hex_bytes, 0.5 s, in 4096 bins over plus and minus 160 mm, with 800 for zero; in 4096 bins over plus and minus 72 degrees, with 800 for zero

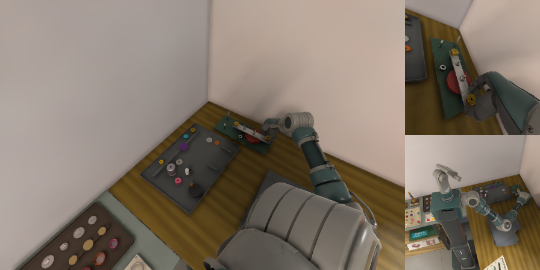R 295 624 545, 1 100 1, -13 -1 99, 34, tips 15 22 124, 23 72 126, 6 71 125, -10 40 65, -21 39 59. Base. Head -46 48. Camera 683, 0 75 67, 100 0 0

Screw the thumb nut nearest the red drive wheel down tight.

7E57F78058007FB20FB9B8078497F68007CB7FA8007DB8007FD8007F97FB7FF7FA800800800800800
